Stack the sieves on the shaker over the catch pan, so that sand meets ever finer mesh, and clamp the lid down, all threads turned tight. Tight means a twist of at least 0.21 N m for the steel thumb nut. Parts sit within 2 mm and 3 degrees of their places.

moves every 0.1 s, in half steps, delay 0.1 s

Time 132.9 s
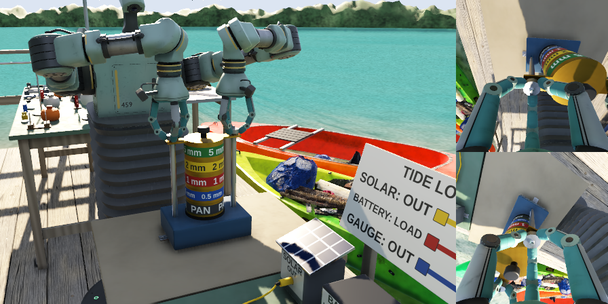C518 R465572508500600500470500595021t500482645i516508645m483510645e395522508 L505572524500600500438500421021t500519645i516490646m484492645e543519584

R496494505500564500500 L496494501500566500500t500471482i465524469m537516472
R497494503500566500500 L498494501500566500500t500470480i464525466m538517469
R499494504500566500500 L496494501500566500500
R499494504500566500500 L496494501498566499500t500470481m538516470
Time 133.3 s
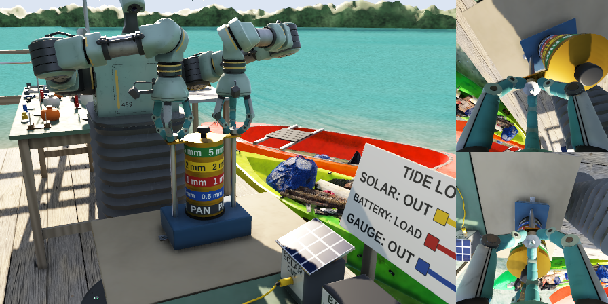C518 R465572508499600500510500600021t500482645i516508646m484510645e396524508 L505572524499600501412500452021t500519645i516490645m484492645e542517584

R499494504500566500500t500526484i465486474m531478475 L498494501498566499500
R497494503501566498500t500525486i466487476m529479477 L498494501500566500500
R497494503498564499500t500528482i463485471m533477472 L498494501500566500500
R497494503498564499500t500531480i460482467m536476468 L496494501500566500500
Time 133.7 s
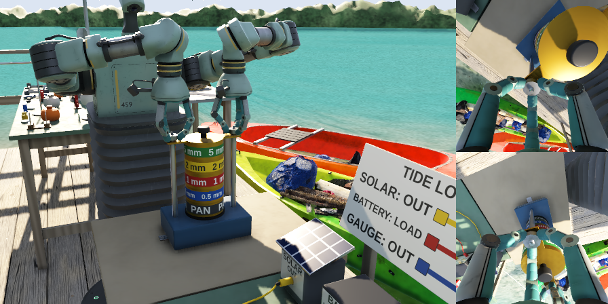C518 R465572508500600500548500588021t500482645i516509646m483510645e396526507 L505572524500600500401500490021t500518645i516490645m484491645e542516584

R499494504500566500500i461482467m536476467 L496494501500566500500
R499494502500566500500 L496494501500566500500
R498494501500566500500i461483467 L496494501500566500500i464526465m539515469
R498494501500566500500 L496494501500566500500
